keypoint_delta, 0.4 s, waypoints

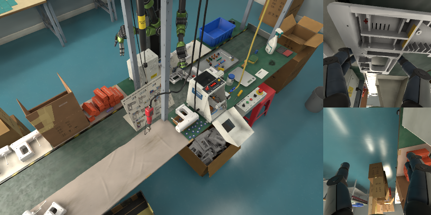R -391 1258 1547, -26 95 -17, 53 0 -85, 126, tips 0 -75 146, 12 74 147, -12 74 147. L 150 1469 1430, -30 92 -24, 65 1 -76, 87, tips 0 51 145, 12 -53 147, -12 -53 147. Base. Camera 2251, 0 81 58, 100 0 0

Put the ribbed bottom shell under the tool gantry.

R500500502499500498500499498t500500500i500500500m500500500 L499520500490500511509500488t500471497i500525498m500525498 B500500500
